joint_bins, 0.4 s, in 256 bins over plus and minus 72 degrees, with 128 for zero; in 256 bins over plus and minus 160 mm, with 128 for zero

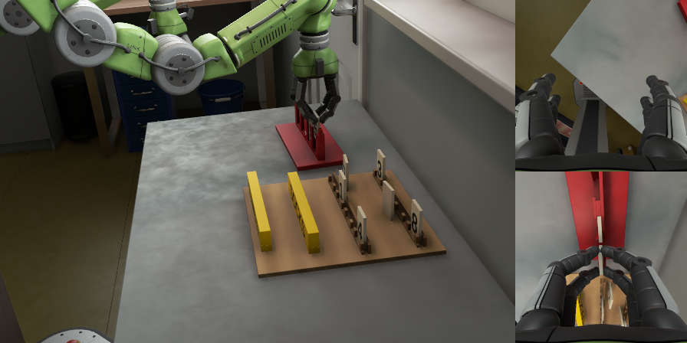R joints 27 29 19 64 122 146 137, 551 -440 910, 0 0 -100, 73 -69 0, 0, tips 19 -9 145, 18 7 146, -18 8 146, -18 -8 146. L joints -34 5 79 25 127 139 -109, 483 -78 973, 0 0 -100, 0 -100 0, 126, tips 18 74 147, 18 -74 147, -18 -74 147, -18 74 147. Torso joints 729. Base. Camera -406 -1087 1389, 67 58 -47, 62 -78 -8

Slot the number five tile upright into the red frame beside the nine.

128 128 124 129 132 123 132 0 128 128 128 128 128 128 128 128 128 128 128 128 128 128 128 128 128 128 128 255 128 128 128 128 128 128 128 128 128 128 128 128 128 128 128 128
